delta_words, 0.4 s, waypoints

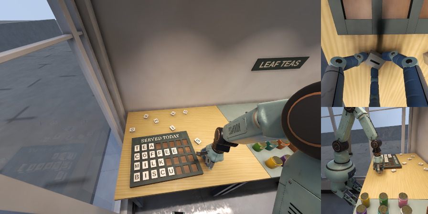R 280 649 259, 0 100 1, 37 -1 93, 34, tips 0 -25 147, 22 13 147, -21 12 147. Base. Camera 671, 0 66 75, 100 0 0

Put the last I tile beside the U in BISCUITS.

R up 12 tipaway 0 close 17t500508497i489494495m511494495 B500500500
